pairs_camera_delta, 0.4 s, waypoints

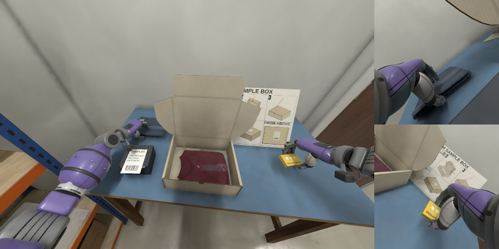R 397 132 477, -3 63 78, -18 -77 62, 40, tips 14 18 124, 21 73 125, 4 72 125, -12 72 121. L -239 40 699, 17 33 93, -27 92 -28, 47, tips 15 -16 125, 21 -77 126, 4 -77 125, -12 -78 122. Base. Head -6 41. Camera 532, 0 -76 -66

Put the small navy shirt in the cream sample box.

R: position x=+0 y=+0 z=+0 grip=-15 thumb thumb_x=+0 thumb_y=+18 thumb_z=-3 index index_x=+0 index_y=-8 index_z=-2 middle middle_x=+0 middle_y=-6 middle_z=-1 ring ring_x=+0 ring_y=-3 ring_z=+0 | L: position x=+1 y=-45 z=-9 rotation rx=+12.6 ry=+3.0 rz=-3.4 thumb thumb_x=+0 thumb_y=+0 thumb_z=+0 middle middle_x=+0 middle_y=+0 middle_z=+0 ring ring_x=+0 ring_y=+0 ring_z=+0 | base forward=+0 left=+0 turn_left=+0.0 | head pan=+0.1 tilt=+0.0
